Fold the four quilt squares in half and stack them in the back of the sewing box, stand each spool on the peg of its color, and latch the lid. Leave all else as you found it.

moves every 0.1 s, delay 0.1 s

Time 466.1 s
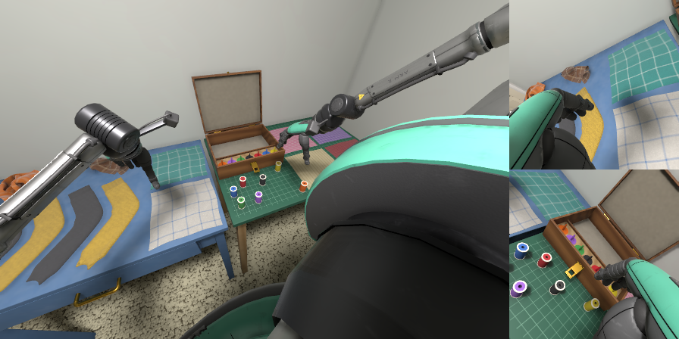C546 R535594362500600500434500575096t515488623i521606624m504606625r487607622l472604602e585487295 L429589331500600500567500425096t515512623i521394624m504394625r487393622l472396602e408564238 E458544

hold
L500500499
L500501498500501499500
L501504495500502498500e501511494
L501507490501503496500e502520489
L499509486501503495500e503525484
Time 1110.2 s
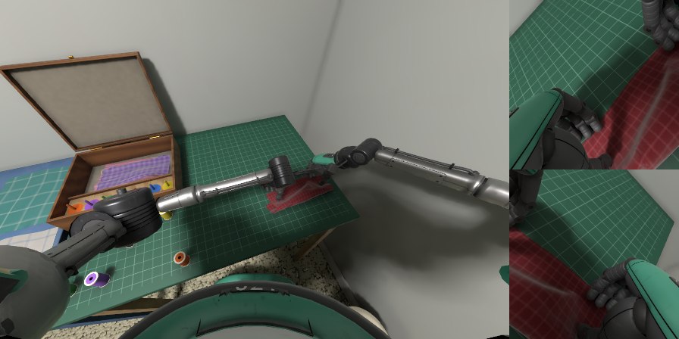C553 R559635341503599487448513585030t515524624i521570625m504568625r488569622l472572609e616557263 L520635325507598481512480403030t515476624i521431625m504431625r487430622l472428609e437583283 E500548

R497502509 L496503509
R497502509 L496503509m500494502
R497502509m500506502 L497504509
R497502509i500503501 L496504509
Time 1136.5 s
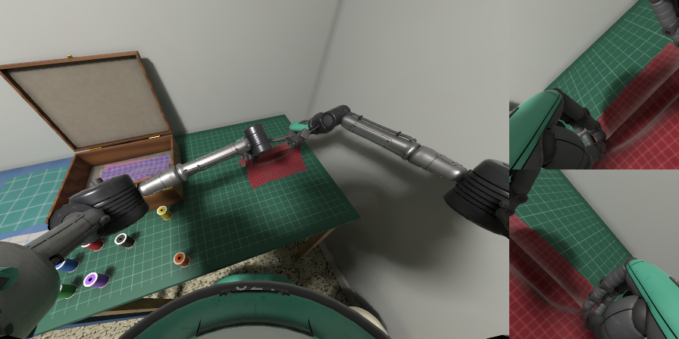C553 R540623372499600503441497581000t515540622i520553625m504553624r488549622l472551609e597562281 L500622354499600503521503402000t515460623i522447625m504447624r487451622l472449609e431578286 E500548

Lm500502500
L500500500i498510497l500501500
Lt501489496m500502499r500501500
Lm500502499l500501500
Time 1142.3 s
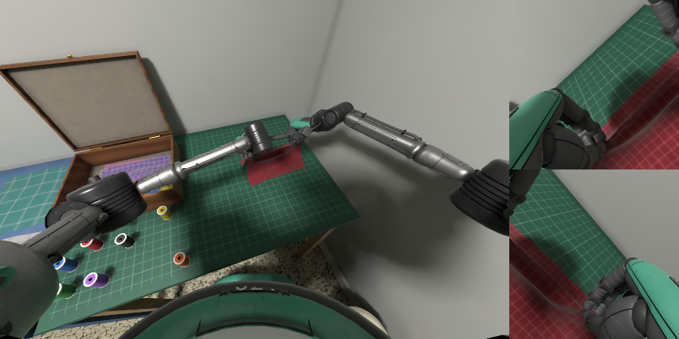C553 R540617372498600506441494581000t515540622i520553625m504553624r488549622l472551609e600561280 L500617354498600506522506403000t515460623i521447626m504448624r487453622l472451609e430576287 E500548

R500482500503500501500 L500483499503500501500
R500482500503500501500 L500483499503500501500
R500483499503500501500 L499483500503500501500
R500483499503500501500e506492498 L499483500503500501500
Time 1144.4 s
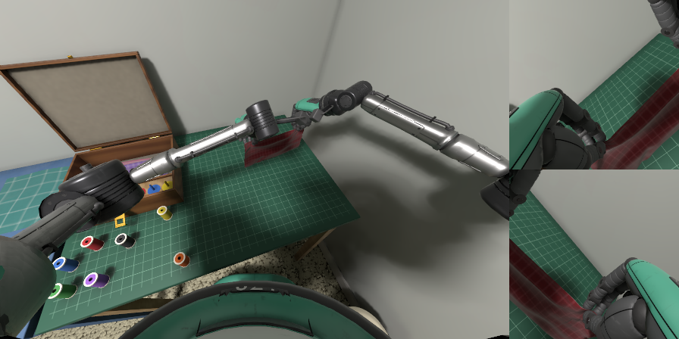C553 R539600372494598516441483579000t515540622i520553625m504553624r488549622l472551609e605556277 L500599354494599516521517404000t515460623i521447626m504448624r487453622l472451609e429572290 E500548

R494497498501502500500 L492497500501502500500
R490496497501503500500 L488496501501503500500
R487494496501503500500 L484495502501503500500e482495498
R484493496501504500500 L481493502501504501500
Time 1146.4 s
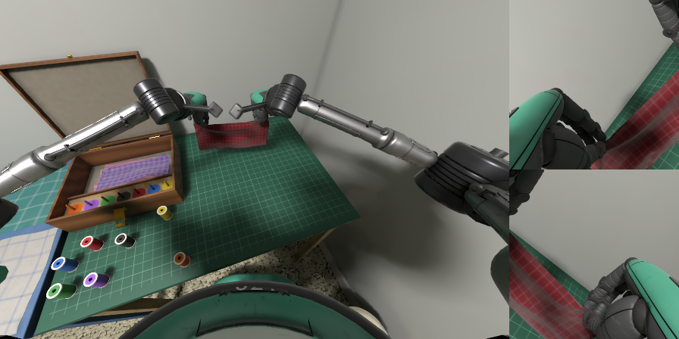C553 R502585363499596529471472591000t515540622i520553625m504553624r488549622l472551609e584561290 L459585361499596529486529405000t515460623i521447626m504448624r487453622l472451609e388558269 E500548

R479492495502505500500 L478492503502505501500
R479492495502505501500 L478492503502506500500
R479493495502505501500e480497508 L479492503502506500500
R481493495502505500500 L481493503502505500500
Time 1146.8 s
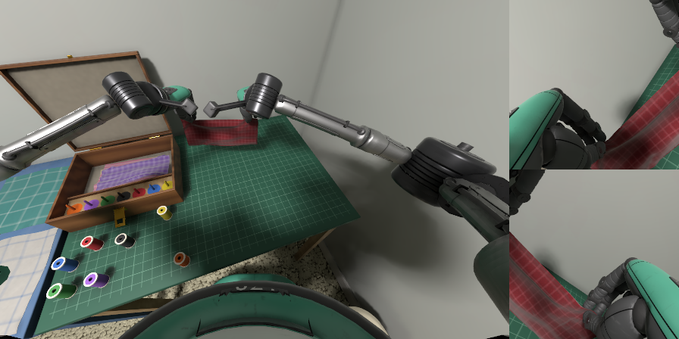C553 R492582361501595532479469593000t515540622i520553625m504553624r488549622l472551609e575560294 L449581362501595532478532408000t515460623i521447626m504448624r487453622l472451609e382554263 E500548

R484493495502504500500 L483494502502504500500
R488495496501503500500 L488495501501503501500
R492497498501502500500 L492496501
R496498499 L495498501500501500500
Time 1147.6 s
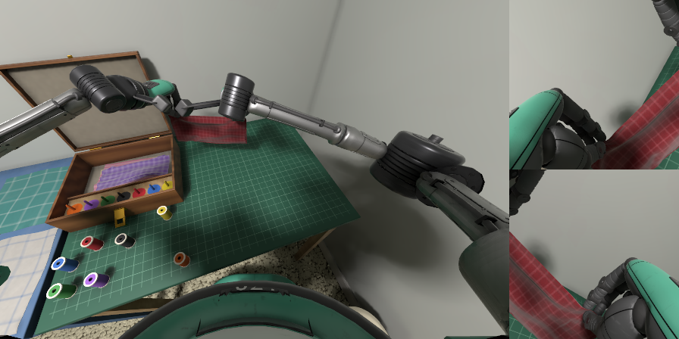C553 R485579360502594535484466593000t515540622i520553625m504553624r488549622l472551609e569560296 L442579364502594534472533410000t515460623i521447626m504448624r487453622l472451609e380551259 E500548

R500500500
L501500500
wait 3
B500502504
B499507515
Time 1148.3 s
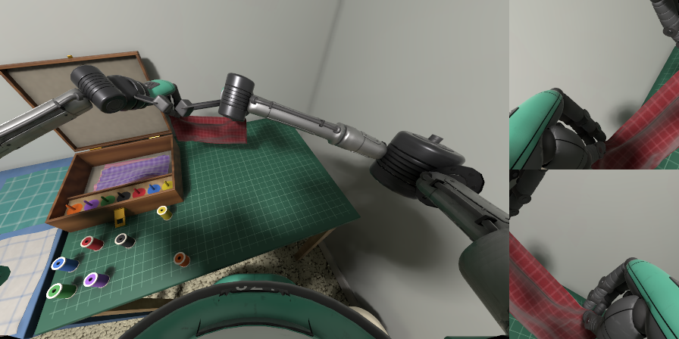C553 R485579360502594535484466593000t515540622i520553625m504553624r488549622l472551609e568560296 L442579364502594534472533410000t515460623i521447626m504448624r487453622l472451609e379551259 E500548

B497514531
B496520546
B495525557
B494529565
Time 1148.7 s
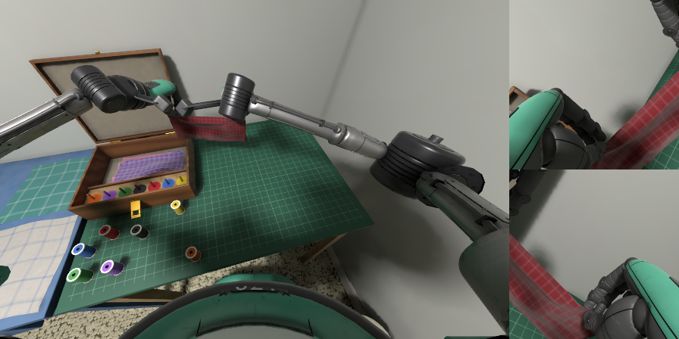C553 R485579360502594535484466593000t515540622i520553625m504553624r488549622l472551609e568560295 L442579364502594534472533410000t515460623i521447626m504448624r487453622l472451609e379551259 E500548

B494530567
B494528565
B494525558
B496521547
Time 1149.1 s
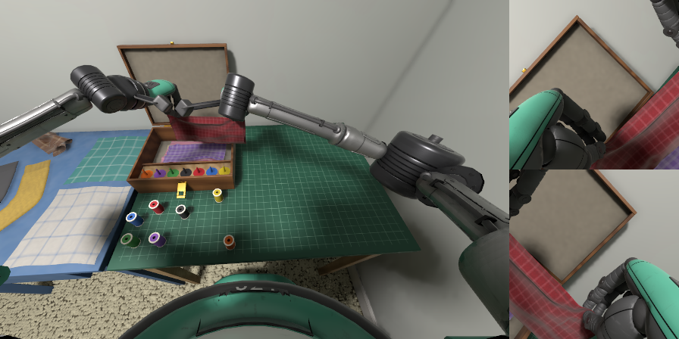C553 R485579360503594535484466593000t515540622i520553625m504553624r488549622l472551609e569560295 L442579364502594534472533410000t515460623i521447626m504448624r487453622l472451609e380551259 E500548

B498515532
B499507515
hold
hold
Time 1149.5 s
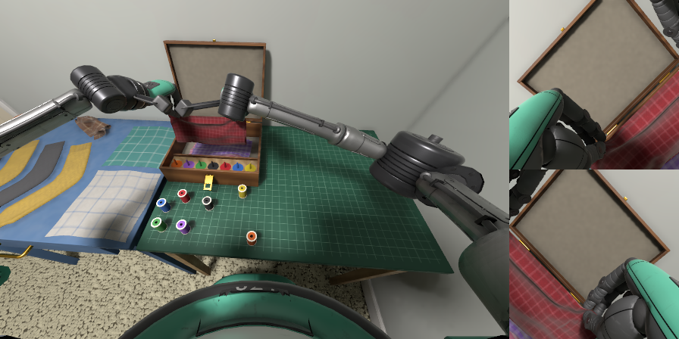C553 R485579360503594535484466593000t515540622i520553625m504553624r488549622l472551609e570560296 L443579364503594534473534410000t515460623i521447626m504448624r487453622l472451609e381551260 E500548

hold
hold
hold
hold
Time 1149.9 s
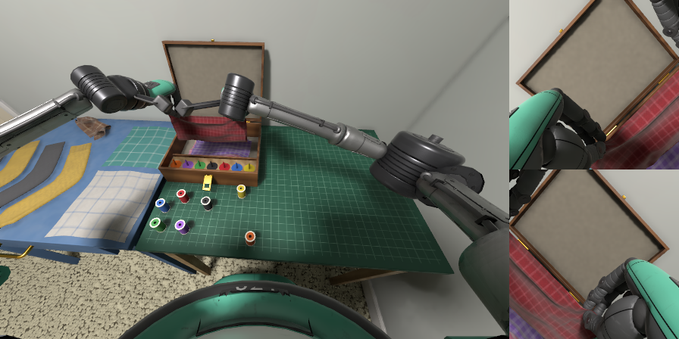C553 R485579360502594535484466593000t515540622i520553625m504553624r488549622l472551609e569560296 L442579364502594534472533410000t515460623i521447626m504448624r487453622l472451609e380551260 E500548

hold
hold
hold
hold
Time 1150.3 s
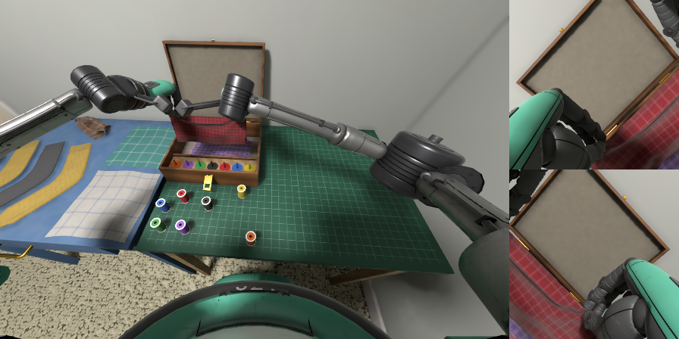C553 R485579360502594535484466593000t515540622i520553625m504553624r488549622l472551609e568560296 L442579364502594534472533410000t515460623i521447626m504448624r487453622l472451609e380551260 E500548

hold
hold
hold
hold
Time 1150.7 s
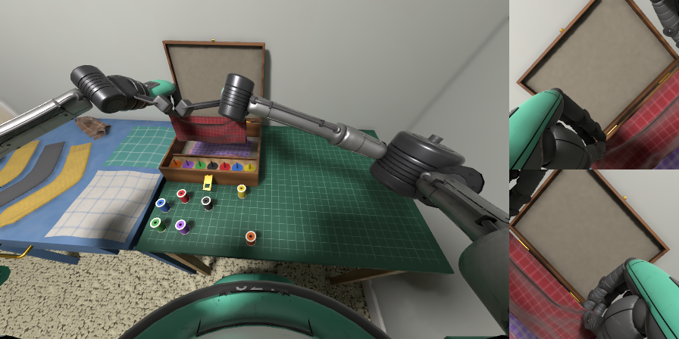C553 R485579360502594535484466593000t515540622i520553625m504553624r488549622l472551609e569560296 L442579364502594534472533410000t515460623i521447626m504448624r487453622l472451609e380551260 E500548

hold
R500500503 L500500503
R500500506 L500500506
R500500510 L500501510
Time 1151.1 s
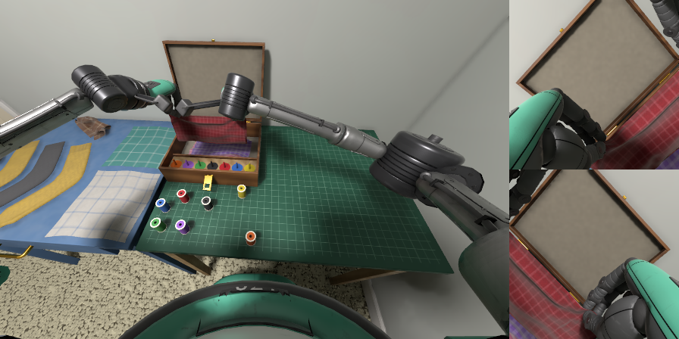C553 R485579361503594535484466593000t515540622i520553625m504553624r488549622l472551609e568560296 L442579365502594534472533410000t515460623i521447626m504448624r487453622l472451609e380551261 E500548

R500501514501500500500 L500501514501500500500
R501502517 L500502517
R501502518501499500500 L500503519
R500503519 L500504519501500500500
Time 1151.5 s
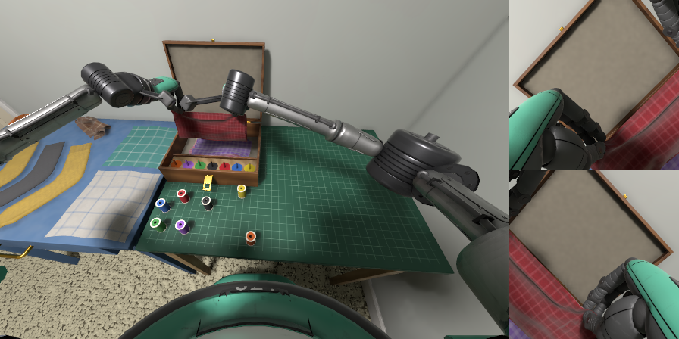C553 R485580368503593535483465592000t515540622i520553625m504553624r488549622l472551609e567559296 L442580372502594535472534410000t515460623i521447626m504448624r487453622l472451609e384554265 E500548

R500504519 L500504518502500501500
R500505518501500500500 L500505518
R501505517502500501500 L500505517
R501506517 L500505517501500500500
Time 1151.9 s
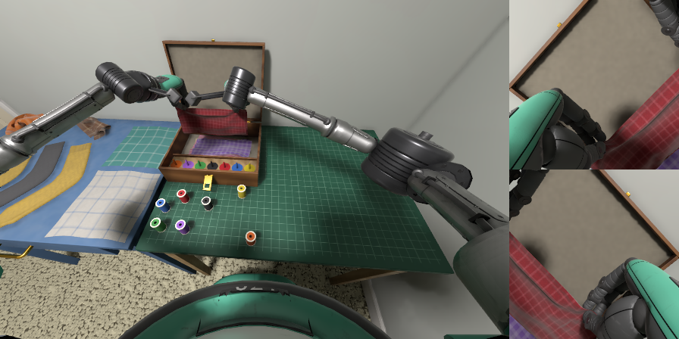C553 R485582375502593536483465592000t515540622i520553625m504553624r488549622l472551609e564559297 L443582379502593536472535411000t515460623i521447626m504448624r487453622l472451609e387555269 E500548

R501506517501499500500e495497502 L501506517502500500500
R501506517e495496502 L501507517
R501507517501500500500e493498501 L500508517501500500500
R501509517e492500501 L500509518
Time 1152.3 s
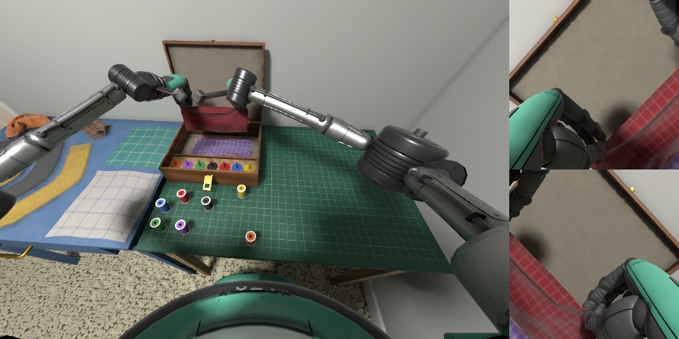C553 R486586384502593537483464592000t515540622i520553625m504553624r488549622l472551609e561558297 L443586388502593537472536411000t515460623i521447626m504448624r487453622l472451609e392558275 E500548

R501510517501500500500e491500501 L500510518501500500500
R501511517 L501511517
R501511516 L500511515
R501513513501500500500 L500513512501500500500
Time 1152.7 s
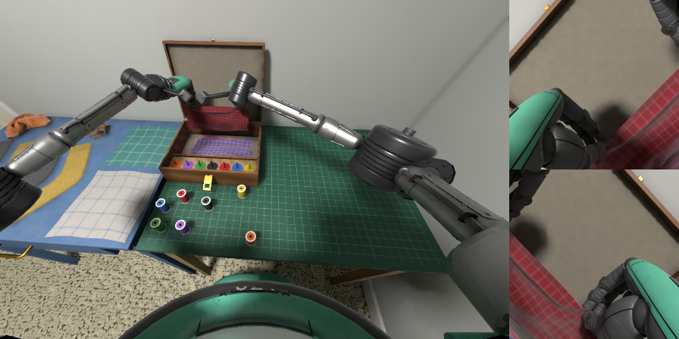C553 R486591392502593538483463591000t515540622i520553625m504553624r488549622l472551609e557558298 L443591395502593538471537411000t515460623i521447626m504448624r487453622l472451609e397559279 E500548

R501514510 L500514511
R501515508 L500515509
R500516507501500500500 L500516507
R500516505 L500516505
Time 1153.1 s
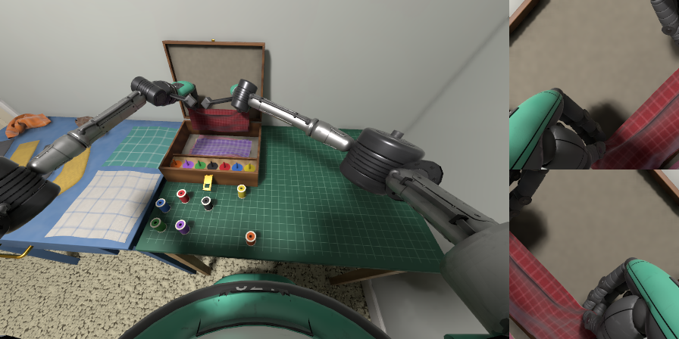C553 R486597396502592539483462591000t515540622i520553625m504553624r488549622l472551609e553560297 L443597400502592538471537412000t515460623i521447626m504448624r487453622l472451609e401561282 E500548

R501514504 L500514503
R500511502 L500510502
R500508500 L500508501501500500500
hold
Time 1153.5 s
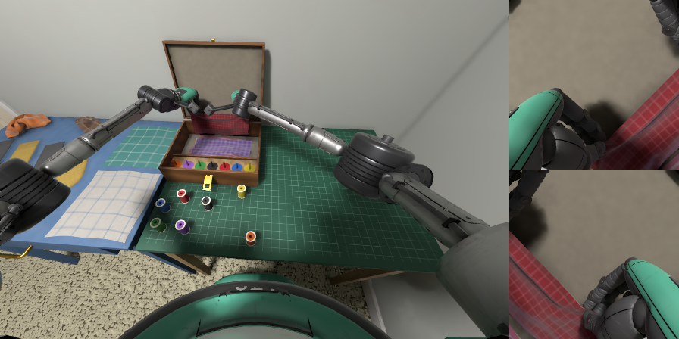C553 R486603397502592539483462591000t515540622i520553625m504553624r488549622l472551609e551561296 L444602401502592539471538412000t515460623i521447626m504448624r487453622l472451609e403563282 E500548

R501501500
hold
hold
hold
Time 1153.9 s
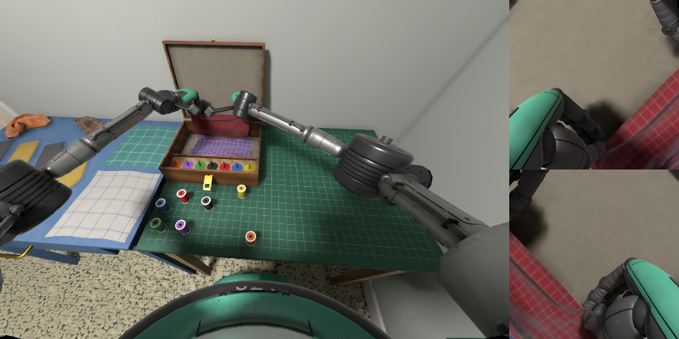C553 R486603397502592539483462591000t515540622i520553625m504553624r488549622l472551609e551562296 L444603401502592539471538412000t515460623i521447626m504448624r487453622l472451609e403563282 E500548

hold
hold
L499499499
hold
L499500500
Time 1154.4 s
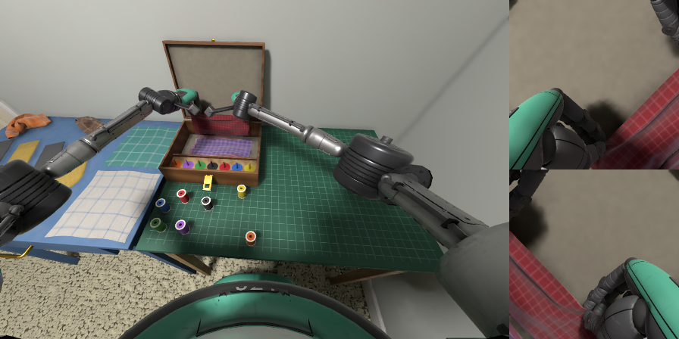C553 R486603397502592539483462591000t515540622i520553625m504553624r488549622l472551609e551562296 L443602401502592539471538412000t515460623i521447626m504448624r487453622l472451609e403563282 E500548

hold
hold
R500501500 L500500500
R500502500 L500502500
R500504499 L500505499
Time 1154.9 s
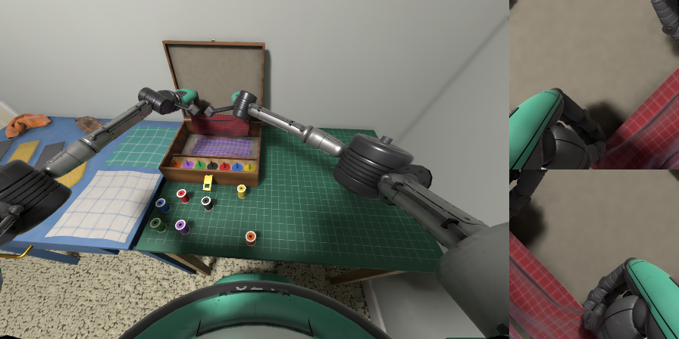C553 R486603397502592539483462591000t515540622i520553625m504553624r488549622l472551609e551562296 L443603401502592539471538412000t515460623i521447626m504448624r487453622l472451609e403564282 E500548

R500505499 L500506499
R500507499 L500506499
R500507499 L500507499
R499507499500500501500 L501507498499499500500
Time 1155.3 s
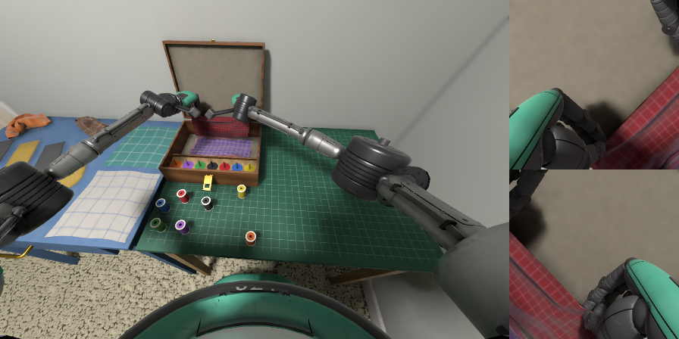C553 R486606397502592539483462591000t515540622i520553625m504553624r488549622l472551609e550563296 L443606401502592539471538412000t515460623i521447626m504448624r487453622l472451609e404565282 E500548

R499507499 L501507498
R500506497499500500500 L501507497499500500500
R500506495498500500500 L500507495498500501500e497498499
R500506494498500500500 L500506494498500501500
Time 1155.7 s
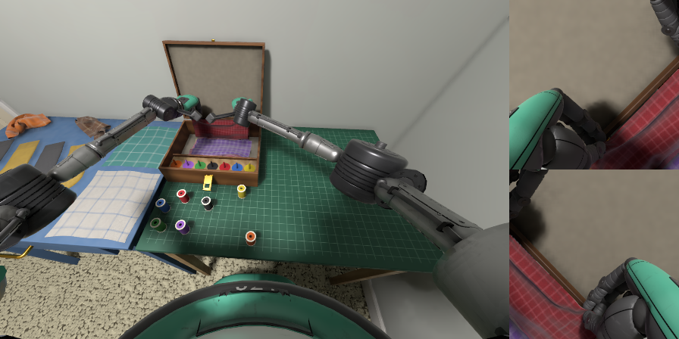C553 R486609396502592538483462591000t515540622i520553625m504553624r488549622l472551609e550564295 L444609400502593538472537411000t515460623i521447626m504448624r487453622l472451609e404566281 E500548

R500506494498500500500 L500505495498500500500
R500505495498500500500e502498500 L499505495498500500500
R500505495497500500500 L499505494498500500500
R500505494 L500506494498500500500
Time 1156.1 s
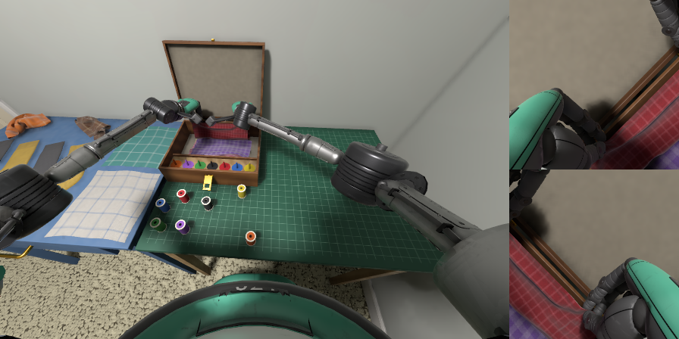C553 R486612393502594535483466592000t515540622i520553625m504553624r488549622l472551609e551564295 L443612397501594535472534410000t515460623i521447626m504448624r487453622l472451609e402565280 E500548

R500505494498500500500 L500506494498500500500
R500504495498500500500 L500504495498500500500
R500504495498500500500 L500503495498500500500
R500503496 L500503496
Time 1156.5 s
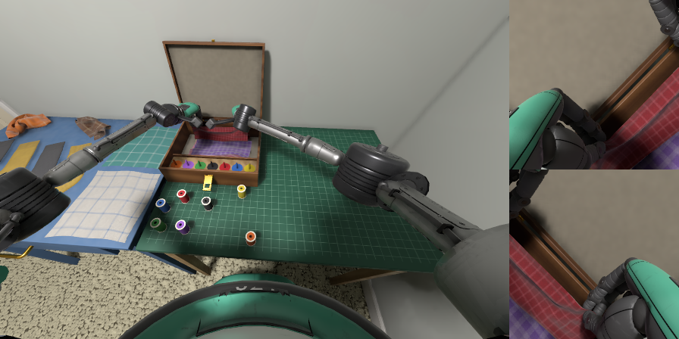C553 R486614391502595532483469593000t515540622i520553625m504553624r488549622l472551609e552566295 L443614395501595532472531409000t515460623i521447626m504448624r487453622l472451609e402566280 E500548

R500502497499500500500 L500502497499500500500
hold
hold
hold
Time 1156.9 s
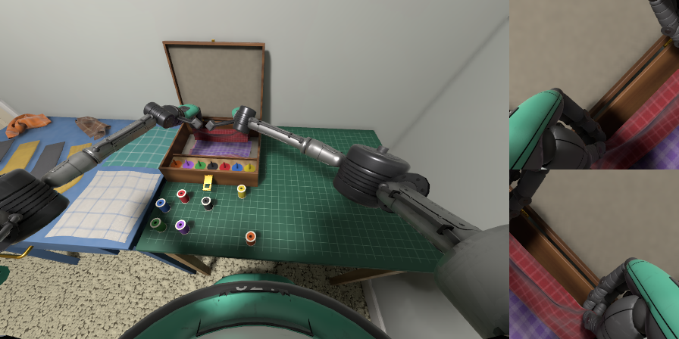C553 R486615390502595531483470594000t515540622i520553625m504553624r488549622l472551609e552566294 L443615394501595531472530409000t515460623i521447626m504448624r487453622l472451609e401566279 E500548

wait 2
R500500499 L500500499
R500501498499500500500 L500501498499500500500
R500502497498500500500 L500502497498500500500
R500503497498500501500 L500503497498501500500
R500504496498500501500 L500504496498501500500
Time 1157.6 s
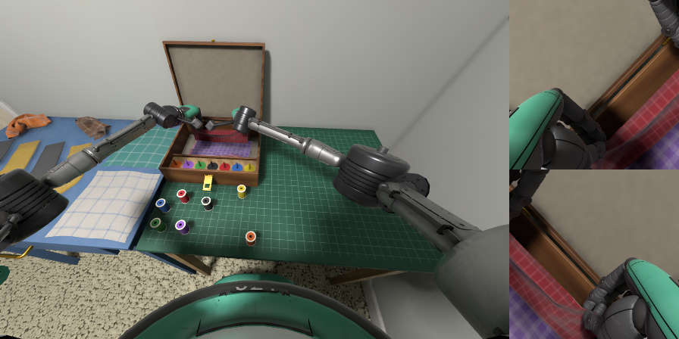C553 R486616389501596529483472594000t515540622i520553625m504553624r488549622l472551609e552566294 L443616393501596529472528408000t515460623i521447626m504448624r487453622l472451609e401566279 E500548

R500504496498500500500 L500504496498500500500
R500503496498500500500 L500503496498500500500
R500503496498500500500 L500503496498500500500
R500503496498500500500 L500504496498500500500
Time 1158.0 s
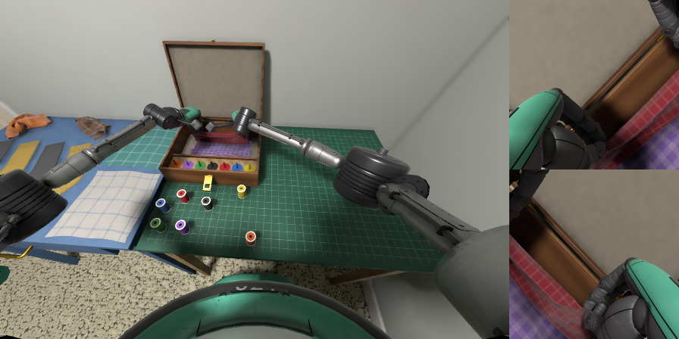C553 R486618387501597526483474595000t515540622i520553625m504553624r488549622l472551609e552567294 L443617391501597526471525408000t515460623i521447626m504448624r487453622l472451609e401566279 E500548

R499503496498500500500 L500504496498500500500
R500503496498499500500 L500503496498500500500
R500503495498499500500 L500503496498500500500
R500503496498500500500 L500503496498500500500
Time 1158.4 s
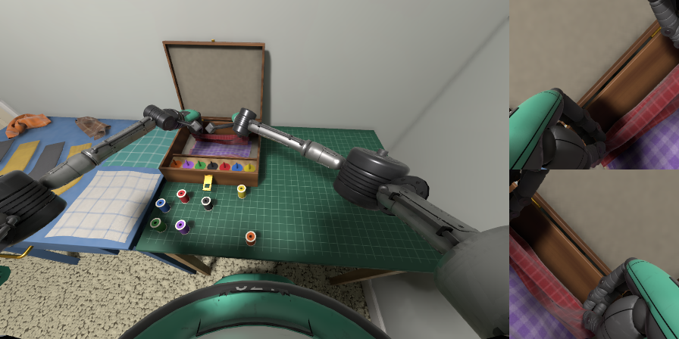C553 R486619385501597523483477596000t515540622i520553625m504553624r488549622l472551609e553567294 L443619389501597523471523407000t515460623i521447626m504448624r487453622l472451609e401566278 E500548

R500504496497500500500 L500503495498501500500
R500504496497500500500 L500503495497501500500
R500503496498500500500 L499503496497500500500
R500503496498500500500 L499503497498500500500
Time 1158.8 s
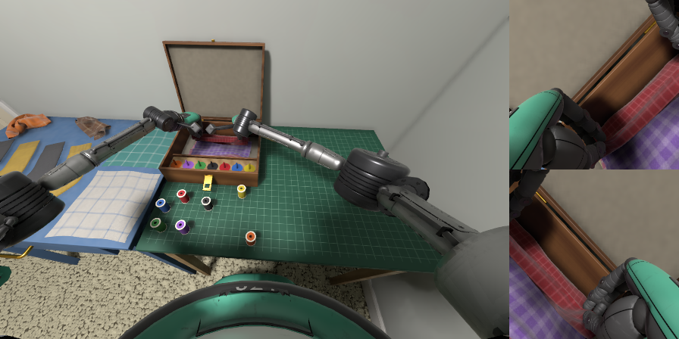C553 R485621384501598520483481597000t515540622i520553625m504553624r488549622l472551609e553568293 L443621387501598519471519406000t515460623i521447626m504448624r487453622l472451609e400566278 E500548

R500503495498500500500 L500503496498500500500
R500503495497500500500 L500503496497500500500
R500503496497500500500 L500503496497500500500
R500503496497500500500 L500503496497500501500
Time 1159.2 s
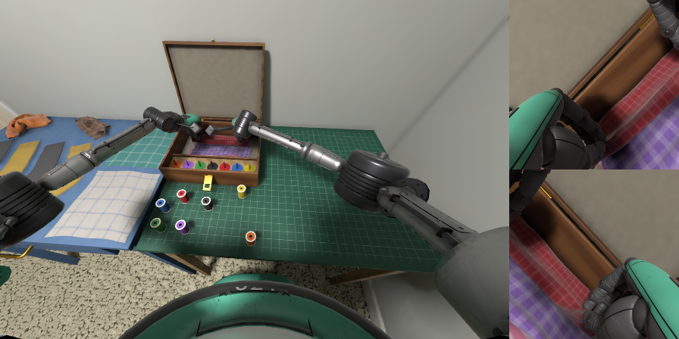C553 R485623381500599516483484597000t515540622i520553625m504553624r488549622l472551609e553568293 L443622385501599516471515406000t515460623i521447626m504448624r487453622l472451609e400566278 E500548

R500504496497500500500 L500503496
R500503496497500500500 L500503496498500500500
R500503496498500500500 L500504495497500500500
R500503496498500501500 L500503496497500500500
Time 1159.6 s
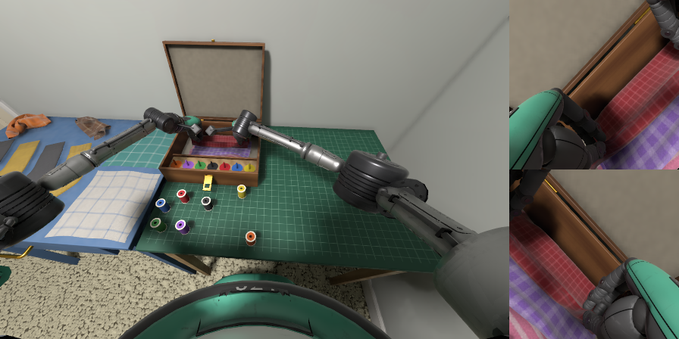C553 R485624380501599512483489598000t515540622i520553625m504553624r488549622l472551609e553569293 L443624383501599512471512405000t515460623i521447626m504448624r487453622l472451609e400566278 E500548

R500503496497500501500 L500503496497500500500
R500503496497500500500 L500503496497500500500
R500503496497500500500 L500503496497500500500
R500502496497500500500 L500502496497500500500
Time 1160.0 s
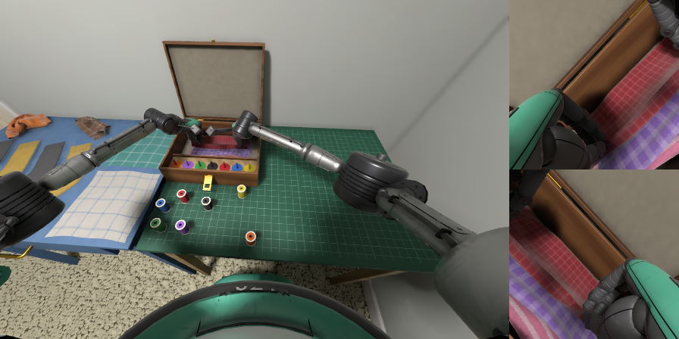C553 R485626378500600508483492598000t515540622i520553625m504553624r488549622l472551609e553569293 L443626382501600508471508405000t515460623i521447626m504448624r487453622l472451609e400566278 E500548

R500502497 L500502497
R500501498499500500500 L500501498499500500500
hold
L500500499
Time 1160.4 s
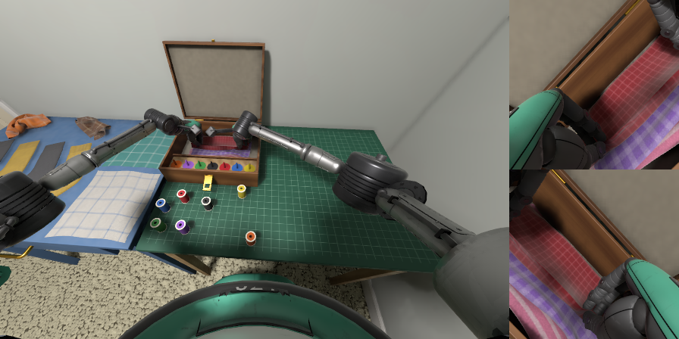C553 R485627377500600505483495598000t515540622i520553625m504553624r488549622l472551609e552569293 L443627380501600505471505405000t515460623i521447626m504448624r487453622l472451609e400566278 E500548

hold
hold
hold
hold
hold
hold
L500499500
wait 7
R500500499
L500500499
R500501499 L500501499
R500502498499500500500 L500501498499500500500
R500502497 L500501498
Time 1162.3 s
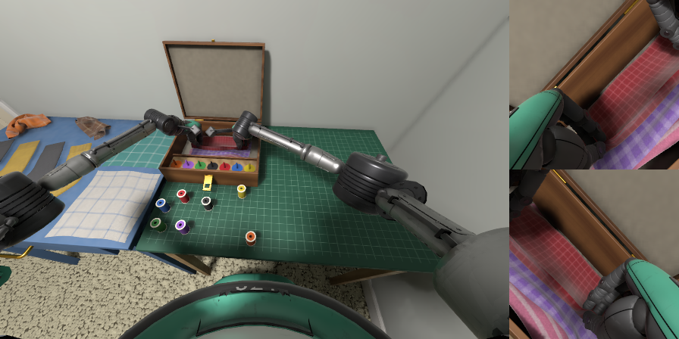C553 R485627376500600505483495598000t515540622i520553625m504553624r488549622l472551609e553569293 L443627380501600505471505405000t515460623i521447626m504448624r487453622l472451609e400566278 E500548

R500502497499500500500 L500501497499500501500
R500502496498500499500 L500502496498499501500
R500503496 L500503496
R499502496499501500500 L500503496499500500500
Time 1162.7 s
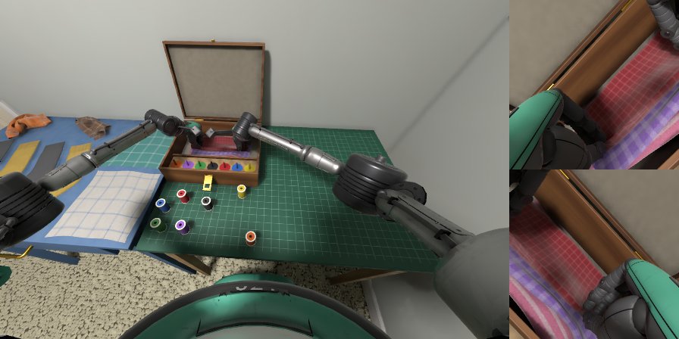C553 R485628375500600503483497598000t515540622i520553625m504553624r488549622l472551609e552570292 L442628379500600503471503404000t515460623i521447626m504448624r487453622l472451609e400566278 E500548

R500502496499501500500 L499502496499500500500
R500502496499500500500 L499502496499500500500
R500502496 L500502497499500500500
R500502497499500500500 L500501497499500500500
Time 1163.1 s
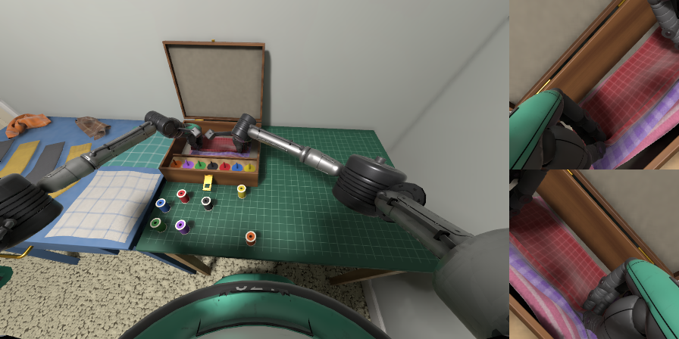C553 R485629373500600501483499599000t515540622i520553625m504553624r488549622l472551609e553571292 L442629377500600501471501404000t515460623i521447626m504448624r487453622l472451609e400566277 E500548

R500501498 L500501497499500500500
R499500498 L500501498
hold
hold
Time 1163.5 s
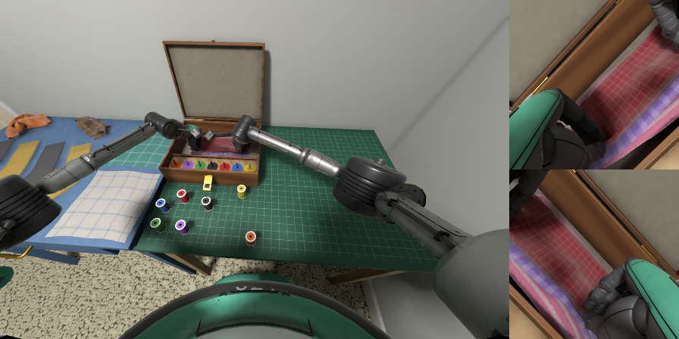C553 R485630372500600500484500599000t515540622i520553625m504553624r488549622l472551609e553571292 L442629376500600500471500404000t515460623i521447626m504448624r487453622l472451609e399567277 E500548

R501500500
hold
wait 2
R500500501 L500500501
R500500502t501506498i500495498m501500500r500502500l500502500 L500500502t501491497i500507497m500499500r500497500l500498500
